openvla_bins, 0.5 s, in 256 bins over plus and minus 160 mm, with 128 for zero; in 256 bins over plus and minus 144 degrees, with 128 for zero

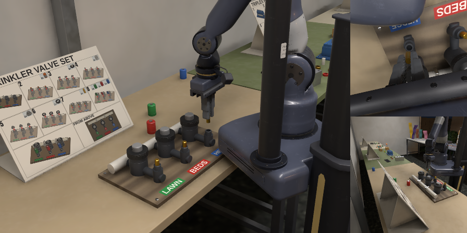R 98 -8 1198, 5 89 45, -62 38 -69, 11. Base. Camera 646, -5 -89 -44

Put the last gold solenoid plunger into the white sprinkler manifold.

130 136 130 128 128 128 19 128 128 128
